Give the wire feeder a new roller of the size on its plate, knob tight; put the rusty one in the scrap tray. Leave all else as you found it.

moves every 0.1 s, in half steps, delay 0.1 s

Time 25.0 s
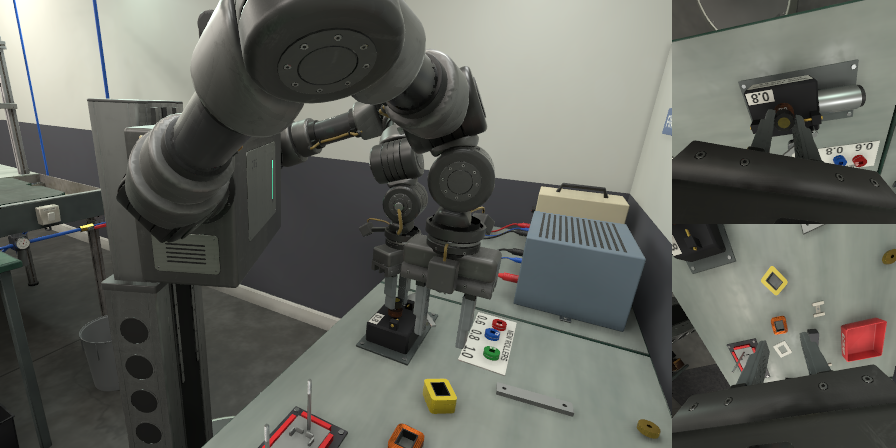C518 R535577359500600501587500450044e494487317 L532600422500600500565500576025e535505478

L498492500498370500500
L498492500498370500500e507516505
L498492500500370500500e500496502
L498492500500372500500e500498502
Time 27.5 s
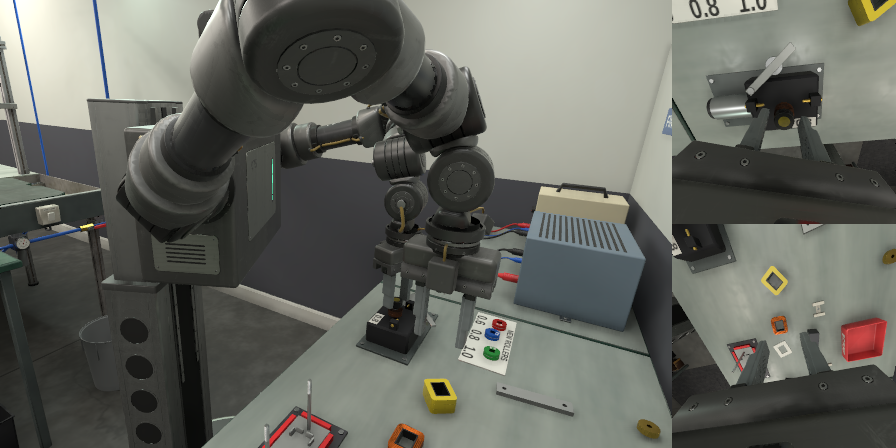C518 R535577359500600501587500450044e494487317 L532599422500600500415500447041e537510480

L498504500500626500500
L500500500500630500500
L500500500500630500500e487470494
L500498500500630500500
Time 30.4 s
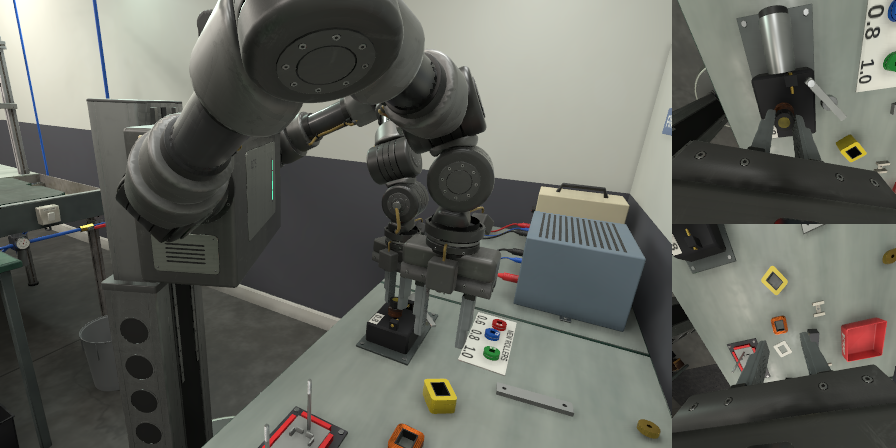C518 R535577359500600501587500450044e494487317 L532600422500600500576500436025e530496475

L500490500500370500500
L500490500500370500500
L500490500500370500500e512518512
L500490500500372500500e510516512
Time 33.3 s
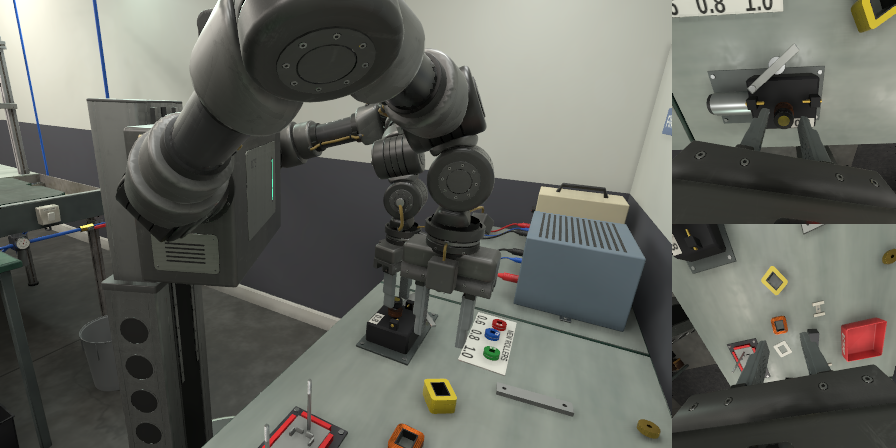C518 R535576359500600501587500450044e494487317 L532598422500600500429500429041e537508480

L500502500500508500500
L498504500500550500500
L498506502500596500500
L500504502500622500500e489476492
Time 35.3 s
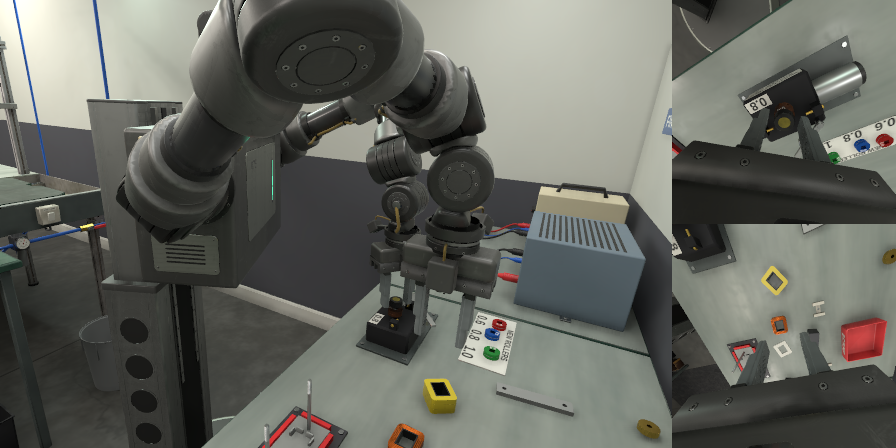C518 R535576359500600501587500450044e494487317 L532600422500600500599500512041e527493474

L500500500500628500500
L500498500500628500500e502502502
L500498502500620500460
L500500500500580500500
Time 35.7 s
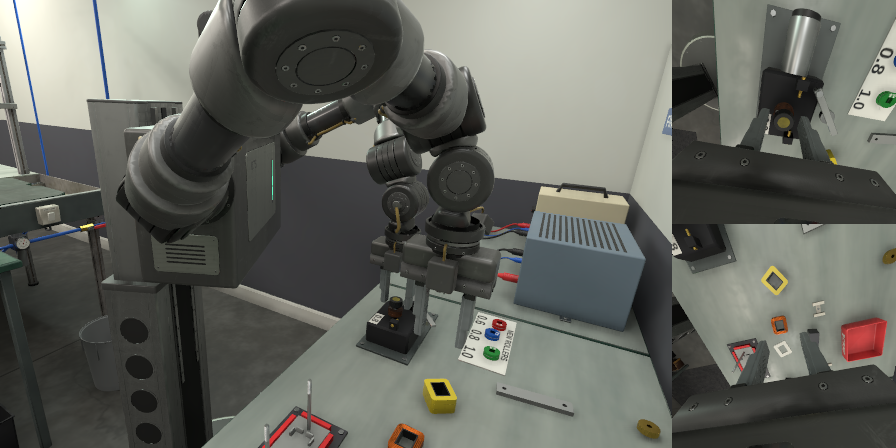C518 R535576359500600501587500450044e494487317 L532599422500600500572500430041e527492474

hold
hold
hold
L500498500500500500500
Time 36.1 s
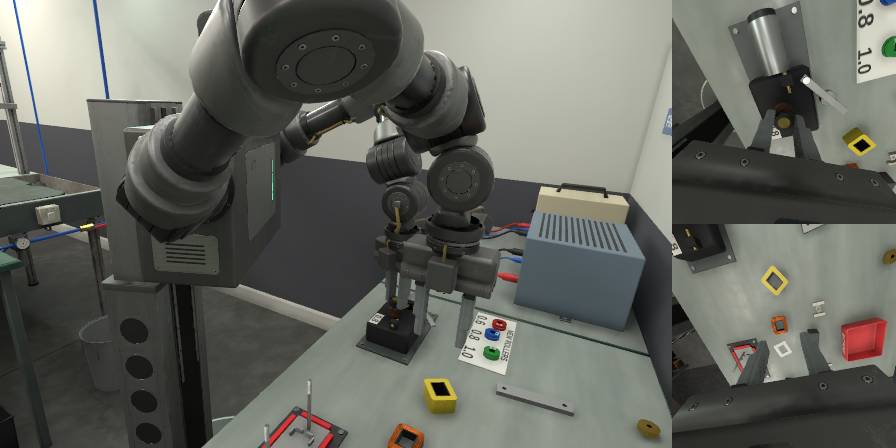C518 R535577359500600500587500450044e494487317 L532600422500600500553500415026e527492473

L500498500500492500500
L500496500500450500500
L500492500500404500500
L500490500500378500500
L500490500500372500500
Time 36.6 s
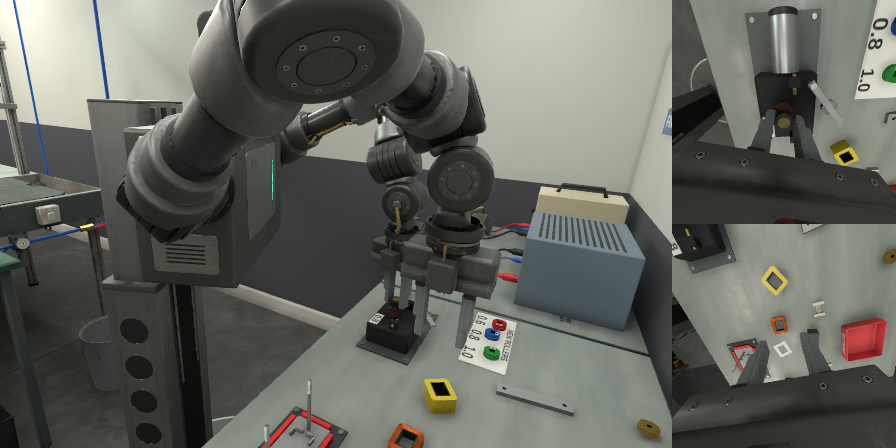C518 R535577359500600501587500450044e494487317 L532600422500600500583500445026e529495475

L500490500500370500500
L500490500500370500500
L500490500500370500500e513518510
L500490500500370500500e511516510
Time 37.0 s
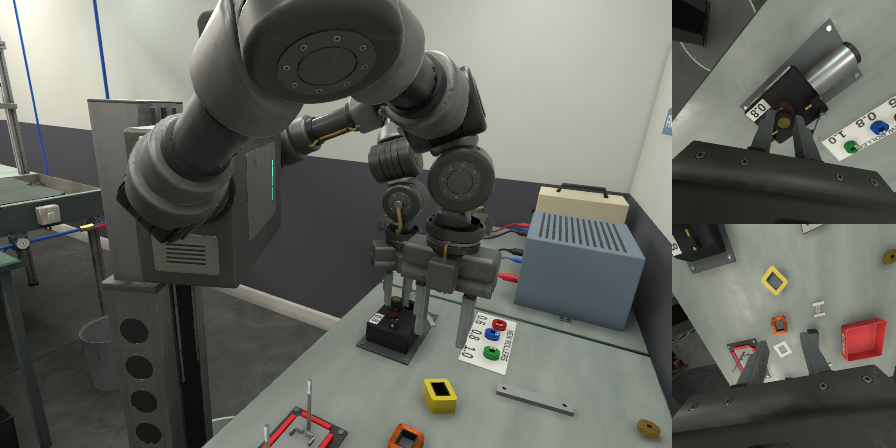C518 R535576359500600501587500450044e494487317 L532600422500600500595500530026e533501478

L500490500500370500500
L500490500500370500500
L500490500500370500500
L500490500500372500500
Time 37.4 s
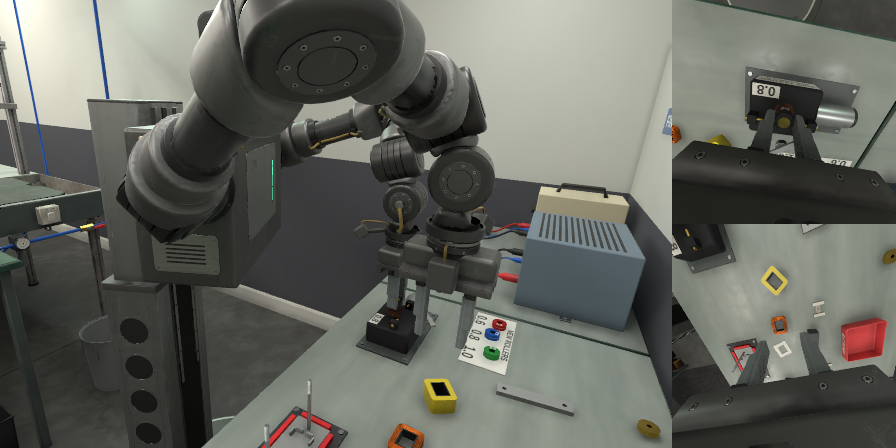C518 R535577359500600501587500450044e494487317 L532600422500600500535500594026e536507479

L500490500500370498500e504506503
L500490500500372498500e498494500
L500490500500372500500e498492502
L500490500500372500500e494488497
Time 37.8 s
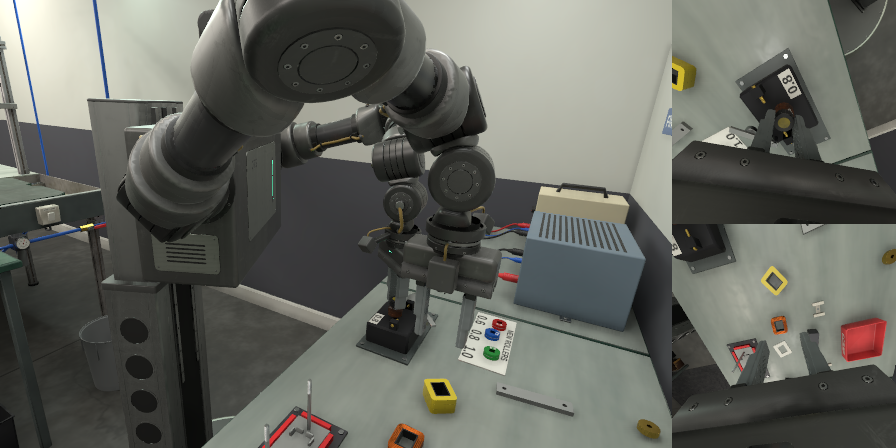C518 R535577359500600501587500450044e494487317 L532600422500600500449500586026e536509480

L500490500500370498500e498494500
L500490500500370498500e496490497
L500490500500368500500e498494500
L500490500500370500500e496490499
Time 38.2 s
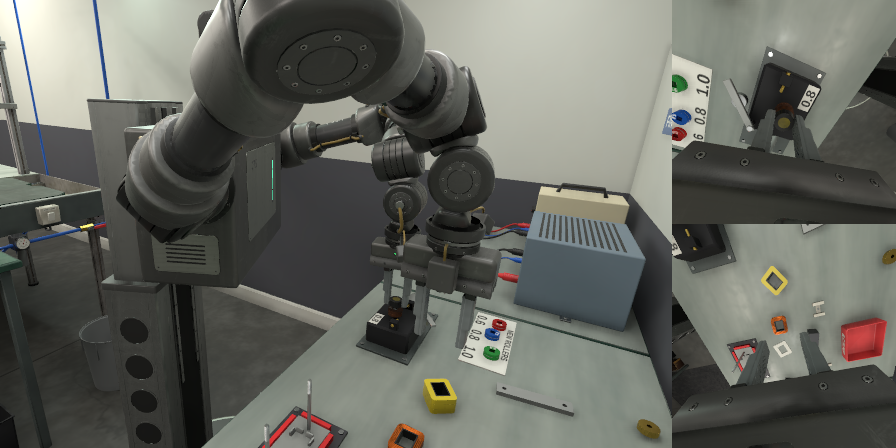C518 R535577359500600501587500450044e494487317 L532599422500600500401500514026e536508480

L500490500500370500500e496490499
L500490500500380500500
L500490500500420500500
L498498502500466500500
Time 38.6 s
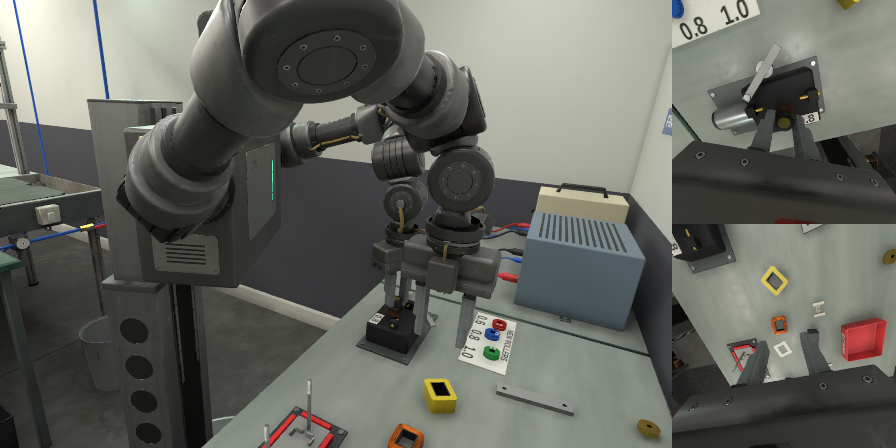C518 R535576359500600501587500450044e494487317 L532598422500600500424500435026e536508480

hold
hold
hold
hold
L500476502
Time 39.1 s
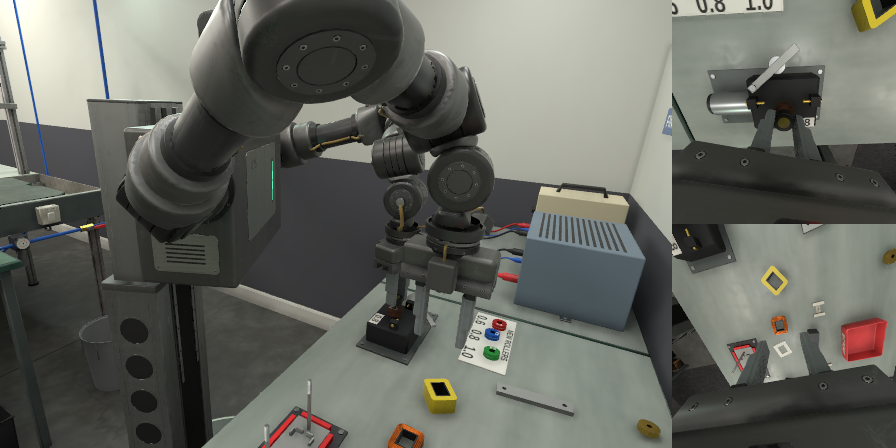C518 R535577359500600501587500450044e494487317 L532598422500600500429500430026e536509480

R499500504 L501454506
R497504522 L507448535e488440537
R495512548 L510460568e494442564
R494520578 L517472598e504462592
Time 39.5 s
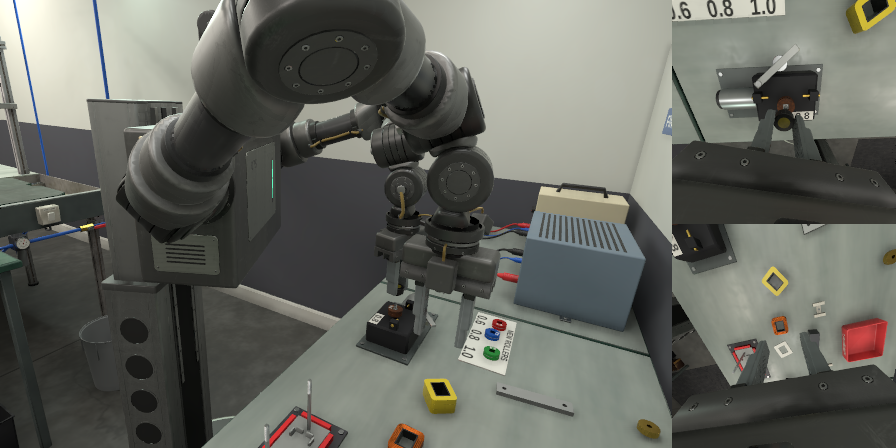C518 R535577361500600501587500450044e496487319 L533591426500600500429500430026e535499487

R495524600 L519482612e510482607
R494528606 L522488619e505486612
R492528606 L520488617
R490528606500500500500 L519488614
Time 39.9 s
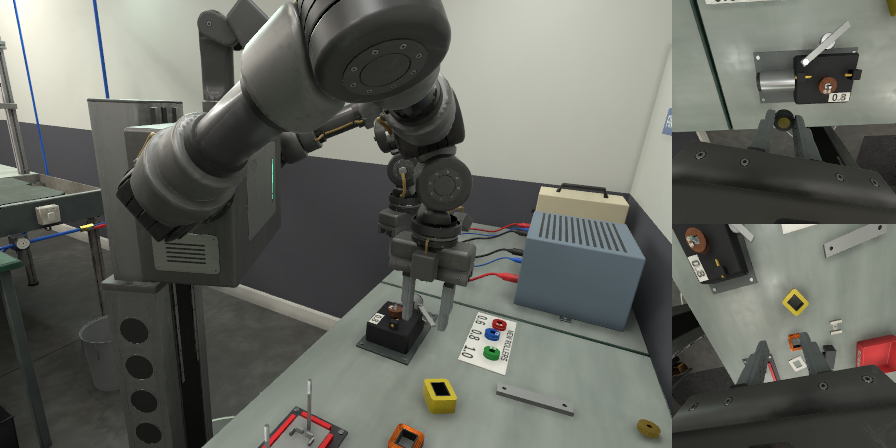C518 R534582380500600500587500450044e508487333 L537587449500600499429500430026e536496510

R490528606 L517488610502500500500
R492528606e548510593 L516490594
R494528606e544512596 L512494569
R496530605e541516600 L507496535
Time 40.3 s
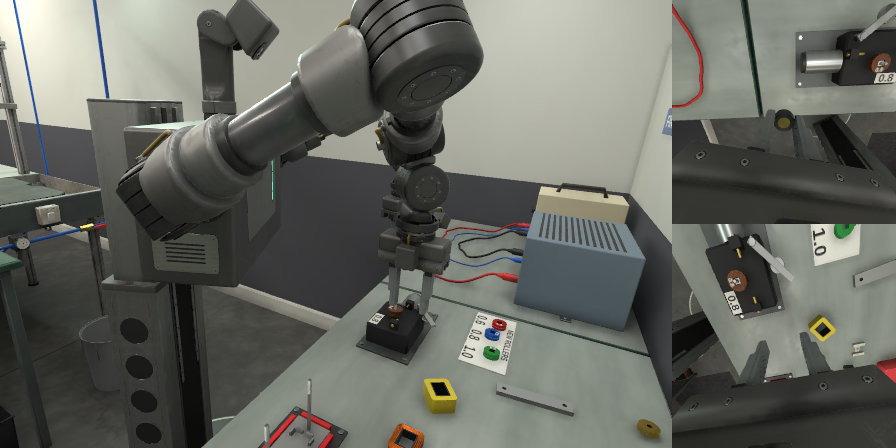C518 R532588402500600499587500450044e518489352 L540585469500600500429500430026e533496528

R497530597e536522593
R500526577e527522575 L500498500
R502520553e516516551
R502510529
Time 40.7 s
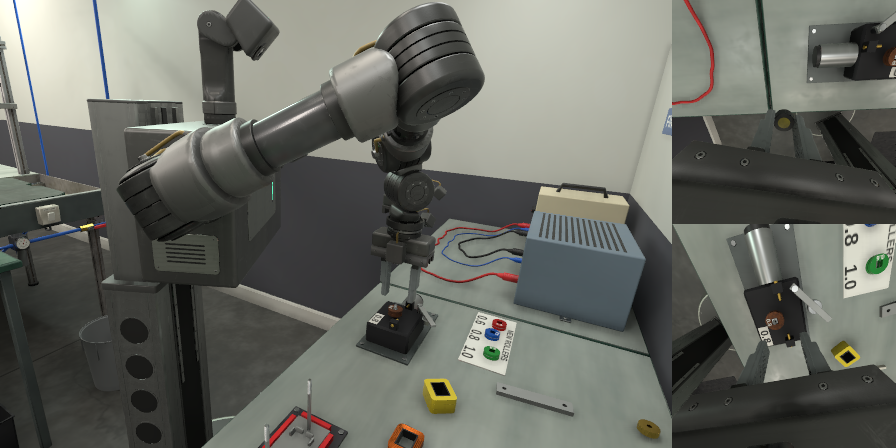C518 R532594420500600500587500450044e524493368 L541585472500600500429500430026e533496529

R500504514
hold
R500500500
hold
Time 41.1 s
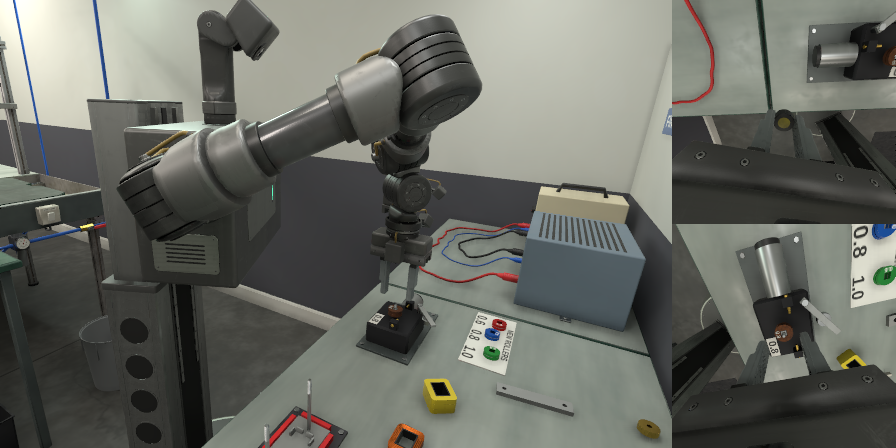C518 R532595422500600500587500450044e525494369 L541584472500600500429500430026e533496529

hold
R500514500 L500500500
R500528500
R500538500
R500538500
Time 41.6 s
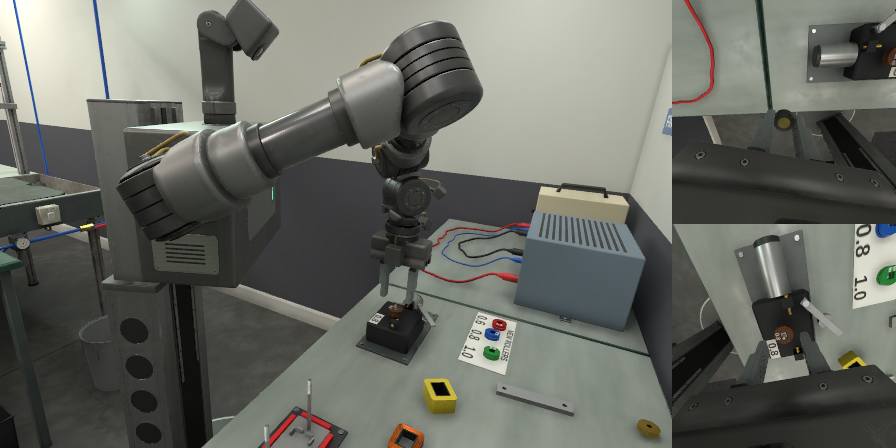C518 R532598422500600500587500450044e526497370 L541585472500600500429500430026e533496529

R500534502
R500526502
R500516500
hold
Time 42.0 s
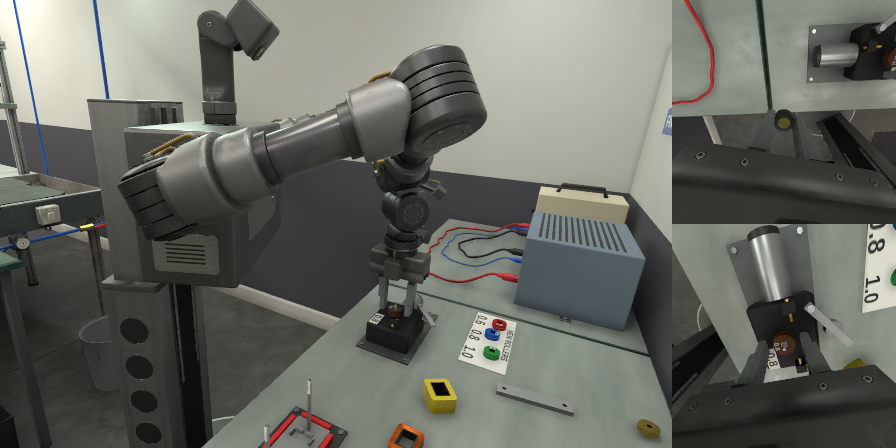C518 R532605423500600500587500450044e528502371 L541585472500600500429500430026e533496529

hold
R500498500500500500460
R500498500500498500460
R500500500500500500460
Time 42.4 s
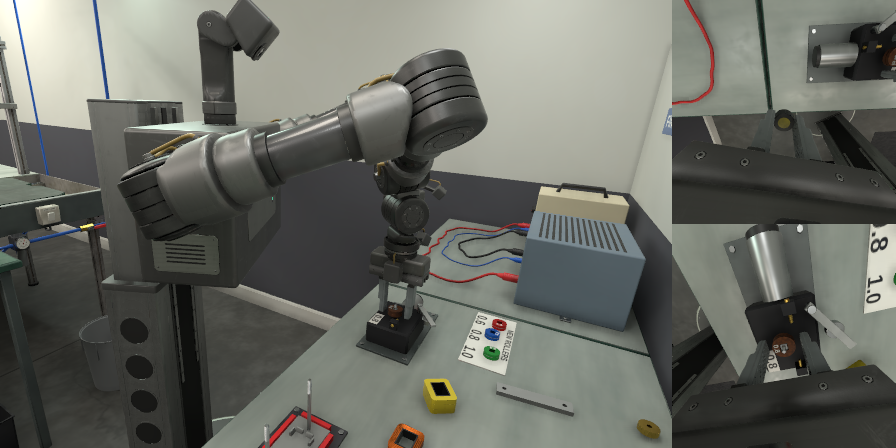C518 R532605423500600500587500451040e528502371 L541585472500600500429500430026e533496529

R500500500500500500460
hold
hold
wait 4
R500476500
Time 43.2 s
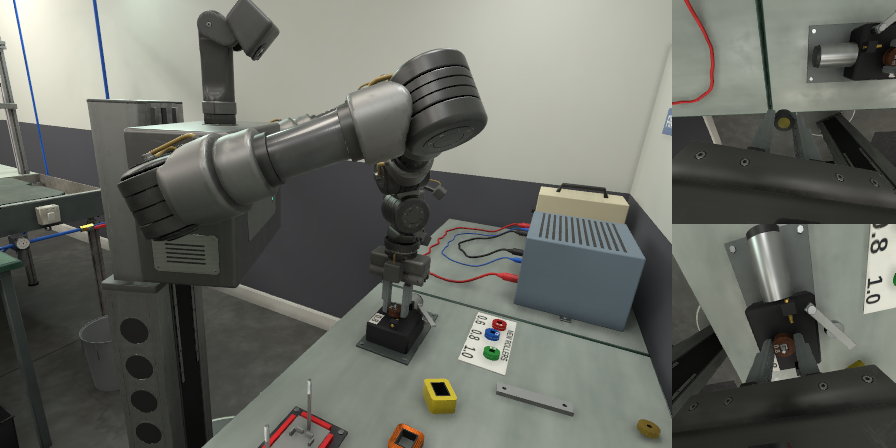C518 R532605423500600500587500451029e528502371 L541585472500600500429500430026e533496529

R501452496e483460491
R505442479e476452472
R509452457e477462452
R520474424e479482428
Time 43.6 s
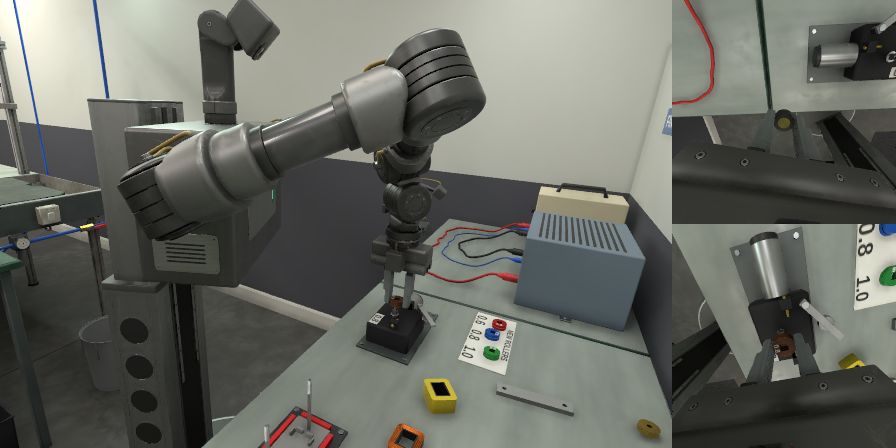C518 R533597420500600500587500451029e525494366 L541585472500600500429500430026e533496529

R528494399e480496410
R530508387e477506401
R530508385e474508407
R530506387e469510412
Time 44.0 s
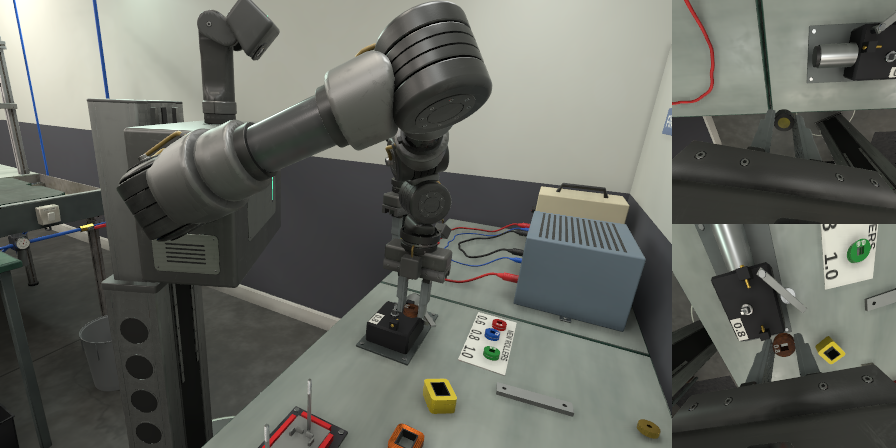C518 R538596400500600500587500451029e520495347 L541585472500600500429500430026e533496529

R529506389e466510418
R530508387e467524416
R532506386e467532416
R532508388e466540418
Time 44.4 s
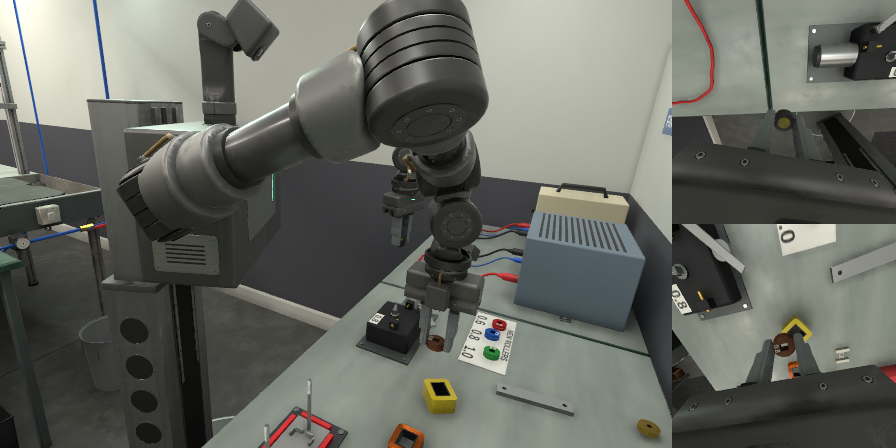C518 R544597378500600500587500451029e513499330 L541585472500600500429500430026e533496530

R530508387e467540428
R530508387e467532440
R530506387e469518455
R530506387e471512463
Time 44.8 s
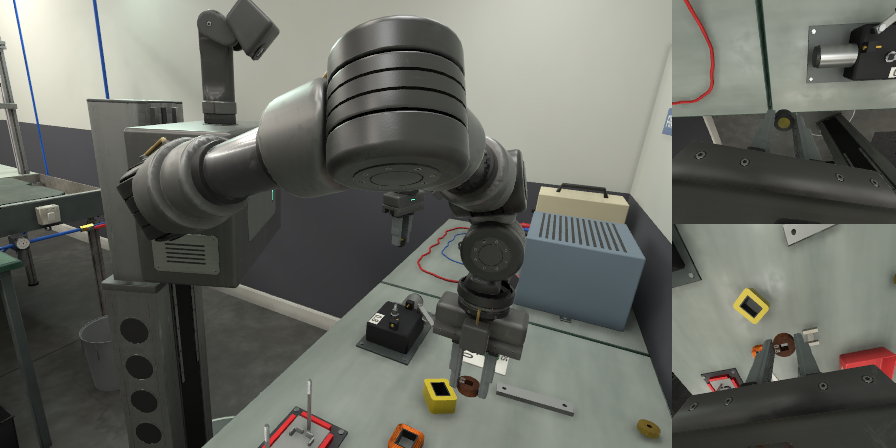C518 R550599355500600500587500451029e506505317 L541585472500600500429500430026e533496529

R532506388
R529508389e482526471
R530508385e488528476
R530508387
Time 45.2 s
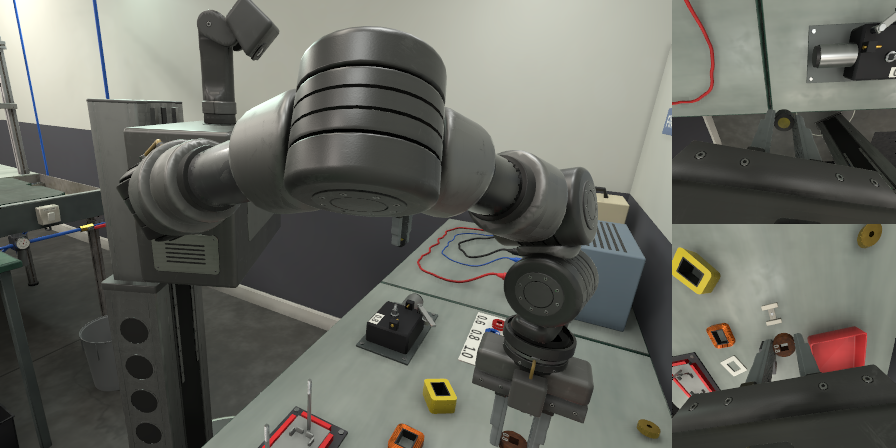C518 R556600332500600500587500451029e502510311 L541585472500600500429500430026e533496529

R529508391
R527518405
R524532425e516538502
R515550454
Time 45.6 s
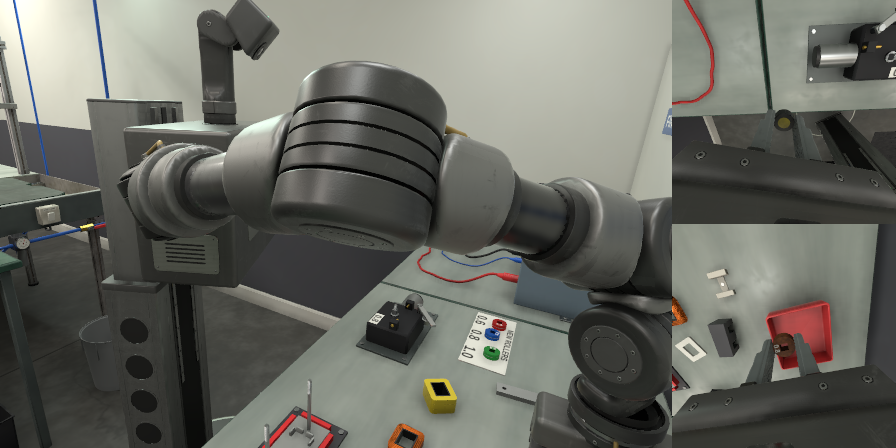C518 R561603311500600501587500451029e503515310 L541585472500600500429500430026e533496529

R507560479
R503558496e509548497
R500550502
R498530502
